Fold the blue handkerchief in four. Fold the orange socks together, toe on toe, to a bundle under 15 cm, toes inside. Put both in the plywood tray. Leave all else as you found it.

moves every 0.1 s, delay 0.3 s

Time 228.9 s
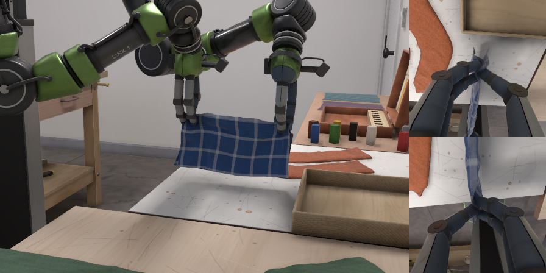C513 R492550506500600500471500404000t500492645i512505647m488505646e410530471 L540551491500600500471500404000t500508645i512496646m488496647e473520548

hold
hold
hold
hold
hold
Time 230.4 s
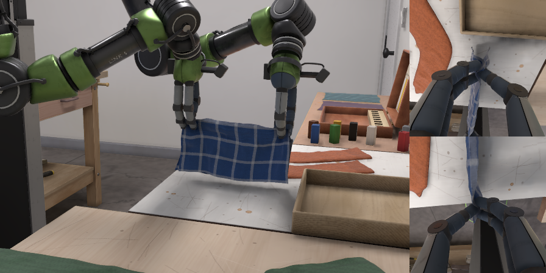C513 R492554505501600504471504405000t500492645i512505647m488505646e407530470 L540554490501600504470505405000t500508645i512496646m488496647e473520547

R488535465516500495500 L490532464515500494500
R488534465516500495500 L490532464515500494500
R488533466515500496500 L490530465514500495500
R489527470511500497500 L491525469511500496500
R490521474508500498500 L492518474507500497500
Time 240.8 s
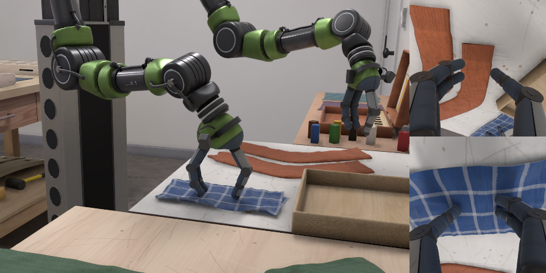C513 R508581478500600499405500532051t500466646i512534646m488534646e425528540 L592559530500600500525500403040t500529646i512472647m488472647e522512602

Rt500505500i500495500m500495500
Rt500505500i500495500m500495500
Rt500505500i500495500m500495500
Rt500505500i500495500m500496500
Rt500505500i500495500m500496500
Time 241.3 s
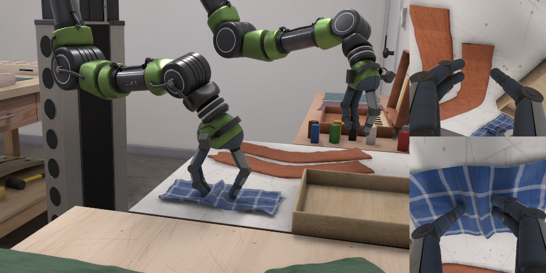C513 R508581478500600499405500532038t500472646i512527646m488528646e425528540 L592559530500600500525500403040t500529646i512472647m488472647e522512602

Rt500505500i500495500m500496500
Rt500505500i500495500m500496500
Rt500505500i500495500m500496500
Rt500505500i500495500m500496500
Rt500505500i500495500m500496500
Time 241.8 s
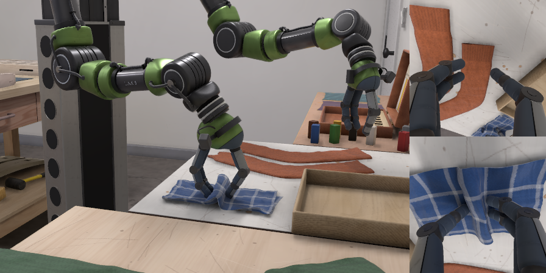C513 R508581478500600499405500532025t500479646i512520646m488522646e425528540 L592559530500600500525500403040t500529646i512472647m488472647e522512602

Rt500505500i500495500m500496500
Rt500505500i500495500m500496500
Rt500505500i500495500m500496500
Rt500505500i500495500m500496500
Rt500505500i500495500m500496500
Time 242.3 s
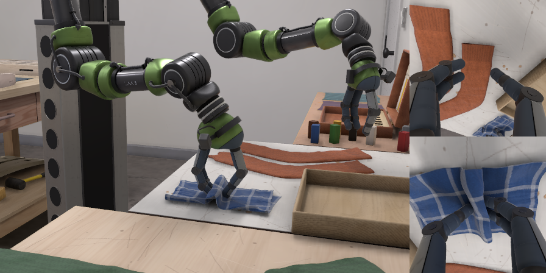C513 R508581478500600499405501532012t500486645i512514647m488517646e425528540 L592559530500600500525500403040t500529646i512472647m488472647e522512602

R499500501t500505500i500495500m500496500
R501495500t500505500i500495500m500496500
R503489499500500499500t500506499i500494499m500496500
R507480498500500497500t500506499i500493499m500495500
R511473497499500496500t500502499i500493499m500495500
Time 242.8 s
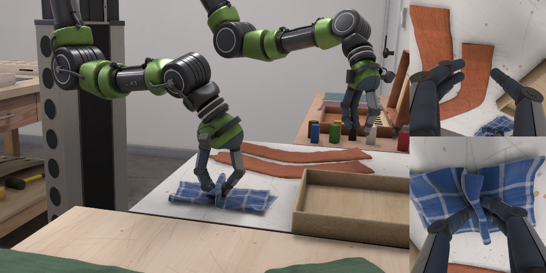C513 R508581478500600499405500532001t500492646i512508647m488511646e425528540 L592559530500600500525500403040t500529646i512472647m488472647e522512602

R514470496499500496500i500497498m500494499
R516469496499499496500i500497498m500493499
R519468495499499496500m500493499 L499500501
R523466493498500495500i500497499m500498499
R528464491498500495500t500510496i500492497m500494497
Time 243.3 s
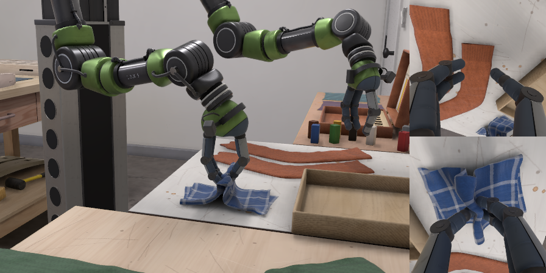C513 R512574477504600499405504532000t500493647i512506648m488507647e427527539 L592559530500600500525500403040t500529646i512472647m488472647e522512602

R532463490498500494500t500516492i500488494m500489494
R534463490498500494500t500519490i500485493m500486493
R533466490498500494500
R527472492
R519479494499500497500
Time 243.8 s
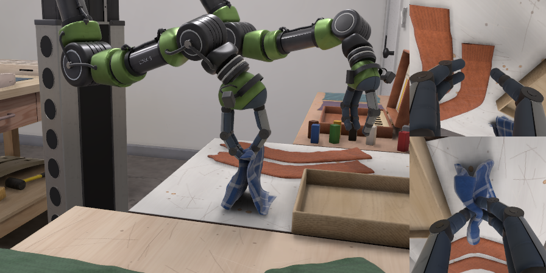C513 R522560474510599496406511531000t500493646i512505647m488506647e433524534 L592559530500600500525500403040t500529646i512472647m488472647e522512603

R510488497
hold
R500498500500500499500
hold
R499499501
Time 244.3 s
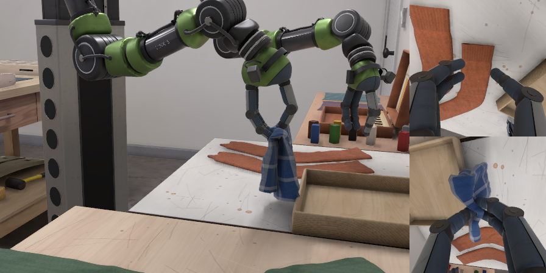C513 R533549470516599494406517531000t500493646i512505647m488506647e441520529 L592559530500600500525500403040t500529646i512472647m488472647e522512603

hold
hold
hold
hold
hold
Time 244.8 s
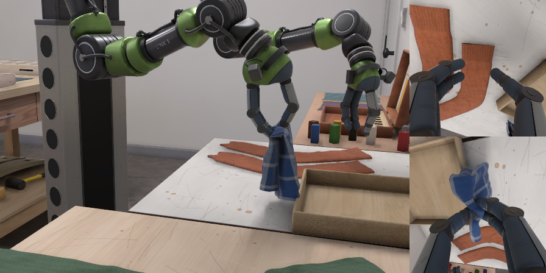C513 R534549470516598495406517531000t500493646i512505647m488506647e441520529 L592559530500600500525500403040t500529646i512472647m488472647e522512603

hold
R496505501498500495500
R494511502496500489500
R490517503495500484500
R488519504494500481500
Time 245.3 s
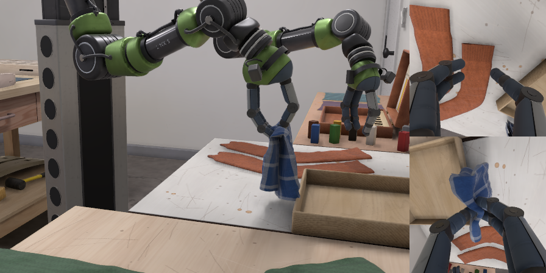C513 R534549470516598495406517531000t500493646i512505647m488506647e441520529 L592559530500600500525500403040t500529646i512472647m488472647e522512603

R485521505494500481500
R482522506494500482500
R476526508495500483500
R471529509495500484500
R466532511495500485500
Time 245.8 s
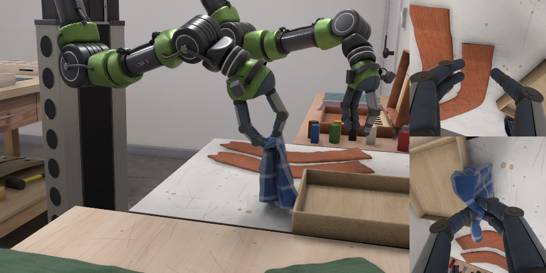C513 R531555471536592488412538528000t500493646i512505647m488506647e429526537 L592559530500600500525500403040t500529646i512472647m488472647e522512603

R465533511495500486500
R464533512496501486500
R465531511496501486500
R469526509497501489500
R473519507497501492500
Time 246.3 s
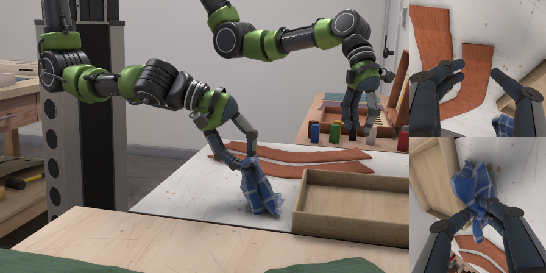C513 R520567475556581482423559524000t500493646i512505647m488506647e412531550 L592559530500600500525500403040t500529646i512472647m488472647e522512603

R478511506
R482507506
R489503504
R494501503
hold
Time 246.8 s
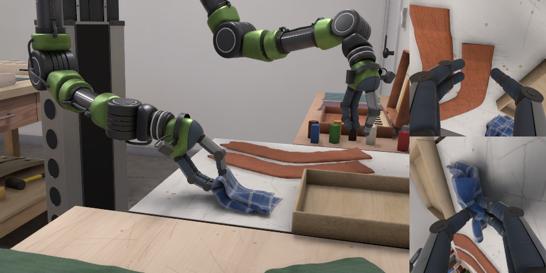C513 R507577479567571478433570522000t500493646i512505647m488506647e403531559 L592559530500600500525500403040t500529646i512472647m488472647e522512602

hold
hold
R496497502t500515492i500489494m500489494 L499498501
R493495503t500500497i500502498m500502498
R489494504t500484499i500518499m500517499 L499498501
R486493505500499500500t500478500i500522500m500521500
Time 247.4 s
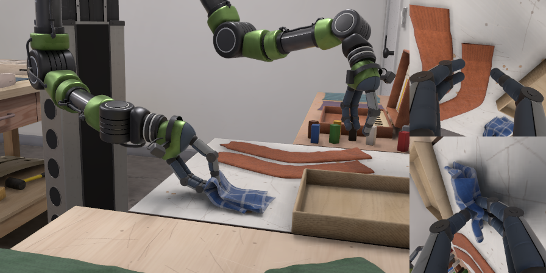C513 R505578479567571477433571522000t500493646i512505647m488506647e402531561 L592559530500600500525500403040t500529646i512472647m488472647e522512602

R485489505500497502500t500479501i500521501m500519501
R486483505499494504500t500489500i500511500
R488473506498490508500t500496500i500504500m500504500
R488468510497486511500
R493472519497484514500
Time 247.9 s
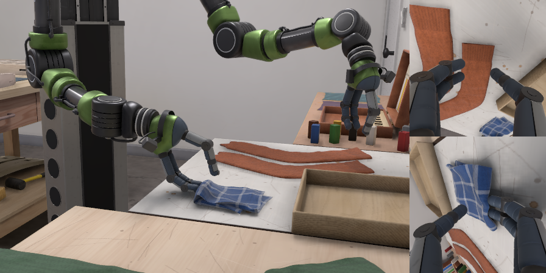C513 R500575481567571479432570521036t500472645i512526647m488526647e400531564 L592559530500600500525500403040t500529646i512472647m488472647e522512602

R498481529497483514500
R505491539497482515500
R509498545497481514500
R512502548497481514500
R513504550497481514500
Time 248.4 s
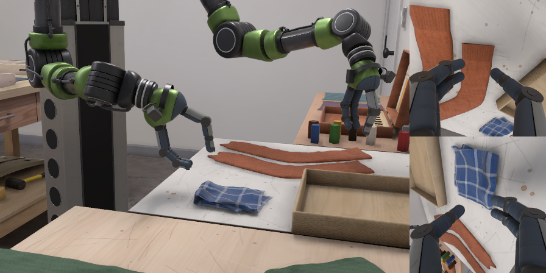C513 R497565488557581488419558502040t500471645i512528647m488528647e399530565 L592559530500600500525500403040t500529646i512472647m488472647e522512602

R513504550497481514500
R513505550497482514500
R513504550497482514500
R514504550497482514500
R514504550497481514500
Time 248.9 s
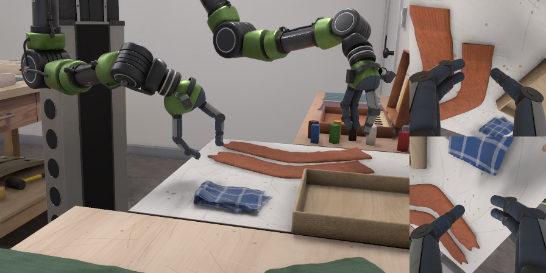C513 R502567509541591498411539477040t500471645i512528647m488528647e398531563 L592559530500600500525500403040t500529646i512472647m488472647e522512602

R514504551497481514500 L499500500
R513504551497481514500 L499506500
R513504551497482514500 L499515500
R513505550497482514500 L498528501
R513506548497482513500 L498538500
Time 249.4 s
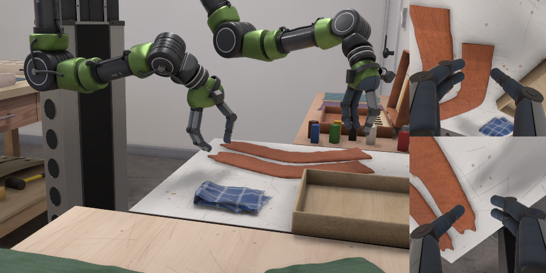C513 R508569530521598502415519452040t500471645i512528647m488528647e403531557 L592559530500600500525500403040t500529646i512472647m488472647e522512602

R510514539498486510500 L498542500
R506521527499490507500 L498540500
R503524515 L498531501
R500521506 L498523501
R499517502 L499515500
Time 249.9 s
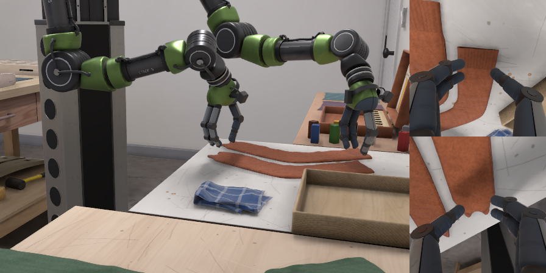C513 R513573549502600500427501432040t500471645i512528647m488528647e414531554 L592572530500600500525500403040t500529646i512472647m488472647e521513603

R499513500500500500500 L499511500
R499508500 L499507500
R499504500
hold
hold
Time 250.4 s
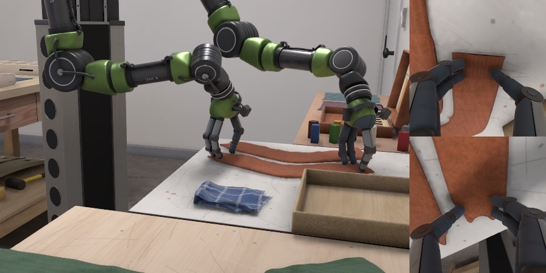C513 R514581551500600500429500430040t500471645i512528647m488528647e416531554 L592581530500600500525500403039t500529646i512472646m488472647e522512602

R500501500t500504500i500496500m500496500 L499501500t500495499i500504500m500504500
R500500500t500505500i500495500m500495500 Lt500494499m500505500
L499500501i500504500
Rt500505500i500495500m500495500 Lt500496500i500504500m500504500
Rt500505500i500496500m500496500 Lt500496500i500504500m500504500
Ri500496500m500496500 Lt500496500i500504500m500504500
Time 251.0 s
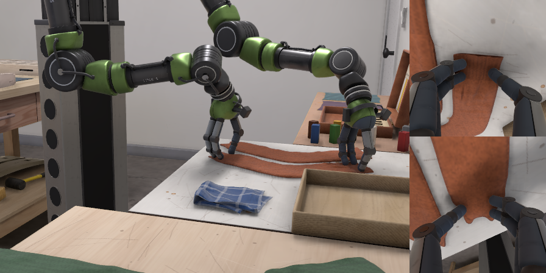C513 R514581551500600500429499430033t500474645i512525646m488525646e416531554 L592581530500600500525500403033t500524645i512475646m488475646e522512602

Rt500505500i500496500m500496500 Lt500496500i500504500m500504500
Rt500504500i500496500m500496500 L499500500t500496500i500504500m500504500
Rt500504500i500496500m500496500 Lt500496500i500504500m500504500
Rt500505500i500496500m500496500 Lt500496501i500504501m500504501
Ri500496500m500496500 Lt500496501i500504501m500504501
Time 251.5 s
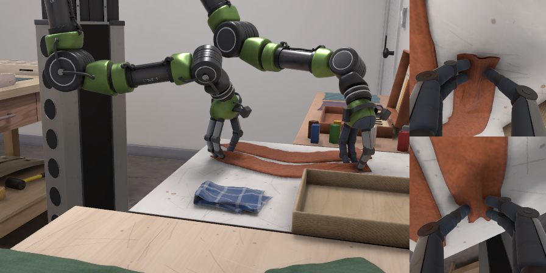C513 R514581551500600500429500430021t500481645i512520646m488519646e416531554 L592581530500600500525500403022t500519645i512480646m488480646e522512602

Rt500505500i500496500m500496500 Lt500495500i500504500m500504500
Rt500505500i500496500m500496500 Lt500494500i500505500m500505500
Rt500505500i500496500m500496500 Lt500494500i500505500m500505500
Rt500505500i500496500m500496500 Lt500494500i500505500m500505500
R499499501t500505500i500496500m500496500 L499499501t500494499i500505500m500505500
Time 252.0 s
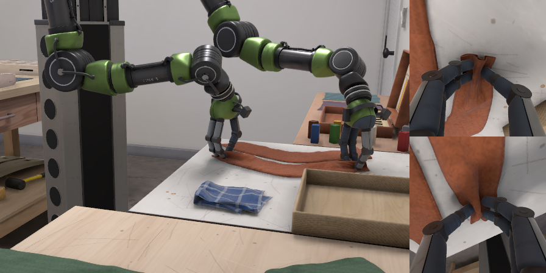C513 R514581551500600500429500430009t500487645i512514646m488513646e416531554 L592581530500600500525500403010t500512646i512486646m488485647e522512602

R499494501t500505500i500496500m500496500 L499494502t500494499i500505500m500505500
R499488502t500505500i500496500m500495500 L500487503t500494499i500506500m500505500
R500479504t500506500i500495500m500495500 L500478504t500498499i500506499m500506499
R501473507i500495500m500494499 L501472507i500508499m500508499
R503471514t500502499i500494500m500492499 L503471515i500508499
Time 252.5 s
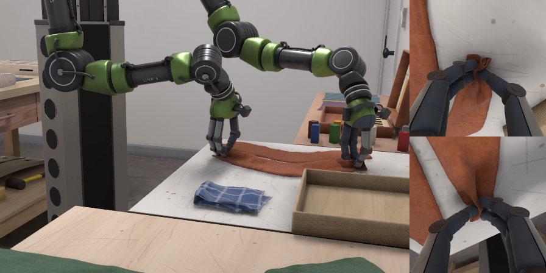C513 R514580551500600500429500430000t500493646i512509647m488509647e416531554 L592581530500600500525500403000t500507646i512491647m488490647e522512602

R505474521i500493499 L506474524i500508499m500508499
R508481530t500506497i500496498m500496498 L509481533t500492497i500506497m500506497
R509489537t500513495i500493496m500492496 L510490539t500485494i500510495m500510495
R510499539t500519491i500489494m500488494 L510500541t500479490i500514492m500514492
R509507538t500522489i500485493m500485492 L510507539t500479489i500516492m500515492
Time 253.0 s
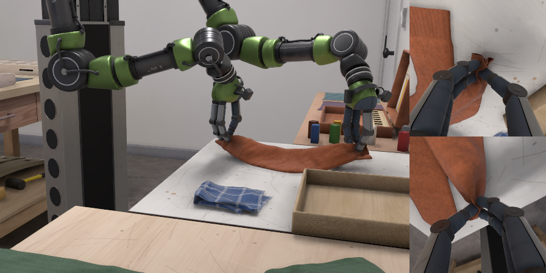C513 R515570556500600500429500430000t500492647i512506648m488507648e418530554 L594570535500600500525500403000t500510647i512495649m488494648e521514605

R509514535 L509514536
R507519532 L509518534t500480490
R507520529 L508520531
R506519525 L506519526500499500500
R504516519 L505516519
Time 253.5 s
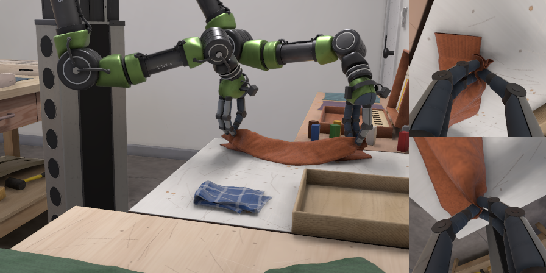C513 R520572572500600499429499430000t500495647i512507647m488508648e422530556 L599572551500600500525500403000t500508646i512495648m488493647e520518613

R502514513 L503513514
L501508507
hold
hold
hold
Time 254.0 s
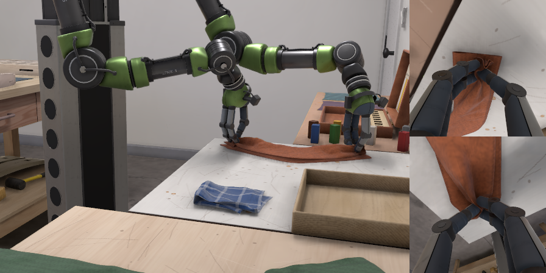C513 R522579581500600499429499430000t500495647i512507647m488508648e424529558 L601579561500600499526499403000t500508646i512495648m488493647e520519617

hold
hold
R498500500
R498500499
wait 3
Rt500519490i500486493m500485493 Lt500481490i500515492m500515493
R499499500t500507494i500496496m500495496 L499498501t500492495i500504496m500505497
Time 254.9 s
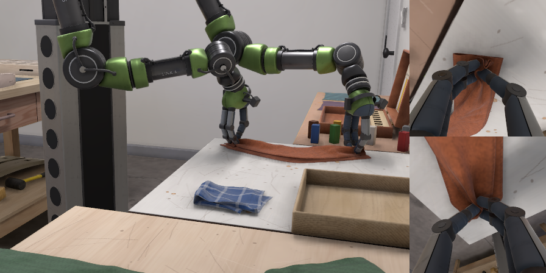C513 R522580581500600500429500430000t500495647i512507647m488508648e424529558 L601580561500600500526500403000t500508646i512495648m488493647e520519618

Rt500485499i500515499m500514499 Lt500513499i500484499m500485499
R499498500t500470500i500523500m500522500 Lt500526500i500476500m500478500
R499496500t500468500i500528500m500527500 Lt500530500i500474500m500474500
R499494500500498500500t500479500i500519500 L498498500500501500500t500520500i500480500m500480500
R499492500500490500500t500492499m500510499 L498493499500502500500t500508499m500489499
R499491500500481500500 L499487500500504500500i500495500
R499491500499471500500m500501500 L500477500500508500500
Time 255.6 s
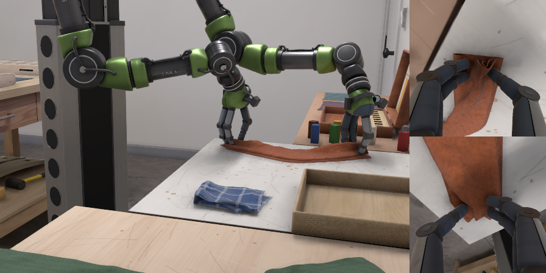C513 R522579581500600500429500430038t500471646i512526647m488526647e424529558 L602580561500600500526500403037t500529646i512475647m488475647e520519618

R499491500499465500500 L503469501500511500500
R499491500499462500500 L510462502500514500500
R499491500499461499500 L516458504500516500500
R499491500499460499500 L521457505500517500500
R499492500499460499500 L523459506500516500500
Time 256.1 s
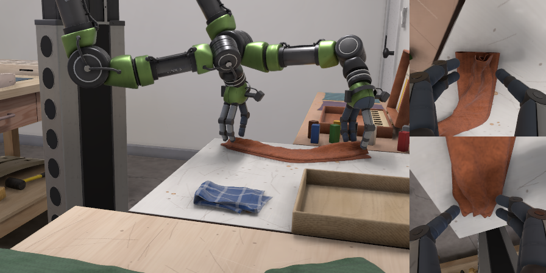C513 R522576581500600499452499412056t500463645i512536646m488536646e428529558 L602574561500600500518500402056t500537645i512464647m488464646e521518618

R499491501499461498500 L519467505500513500500
R498491502499461497500 L513476504500510500500
R497492502498461495500 L506486502
R497493503497462493500 L502493501
R497497503497468492500
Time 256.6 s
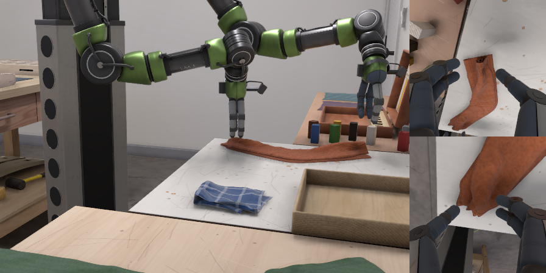C513 R522573581503600497507497400056t500463645i512536646m488536646e436526558 L610557563500600499496499400056t500537645i512464647m488464646e532511616

R498503503498475493500
R498513502498485498500
R499522501499493504500
R500523500499498508500
R501520500500500508500
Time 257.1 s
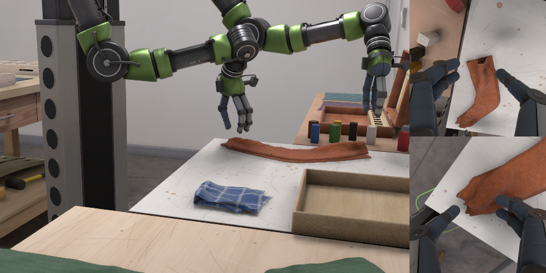C513 R522571582514599498554491416056t500463645i512536646m488536646e439525559 L612554564500600500491500400056t500537645i512464647m488464646e535509615

R500515500500500507500
R499512500500500505500
hold
R498503500500500502500
hold
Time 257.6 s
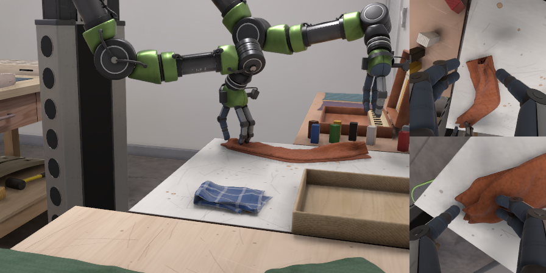C513 R522580582505600498560495420056t500463645i512536646m488536646e444523560 L612554564500600500491500400056t500537645i512464647m488464646e535509615

hold
hold
hold
Rm500499500
hold
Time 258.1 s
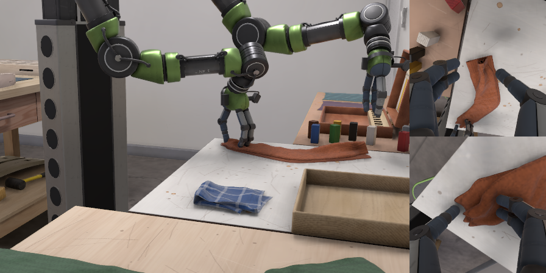C513 R522581582502600497560496420056t500463645i512536646m488536646e445522560 L612554564500600500491500400056t500537645i512464647m488464646e534509615

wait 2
R499500499t500505500i500495500m500495500
R500500498
R500500497t500505500
Rt500505500i500495500m500495500
R500500498t500505500i500495500m500495500
R500500498t500505500i500495500m500495500
R500500498t500505500i500495500m500495500
R500501498t500505500i500495500m500495500
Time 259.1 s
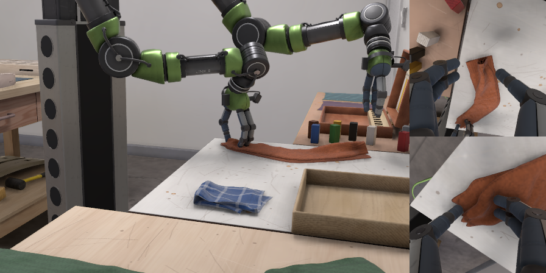C513 R523581581502600497560496420046t500468645i512532646m488532646e446522560 L612554564500600500491500400056t500537645i512464647m488464646e534509615

R500501498t500505500i500495500m500495500
R500501498t500505500i500495500m500495500
R499501498t500505500m500495500
R499501498t500505500i500496500
R499501498500500500500t500505500i500496500m500496500
